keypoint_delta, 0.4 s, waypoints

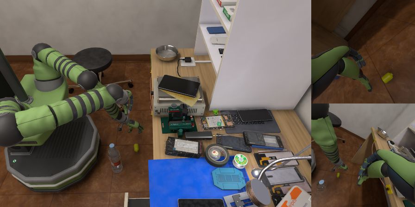R -139 819 746, 3 100 2, 28 -3 96, 13, tips 15 26 147, 23 53 144, 5 56 144. L -152 1327 992, -3 98 20, -100 -3 -1, 63, tips 15 -2 146, 23 -80 144, 6 -79 144. Camera 1560, 1 72 70, 100 -1 0

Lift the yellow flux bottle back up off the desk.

R500539500504501513497501487t501507500i499496499m500496498 L500539500495500499504500499t500500500i500500500m500500500
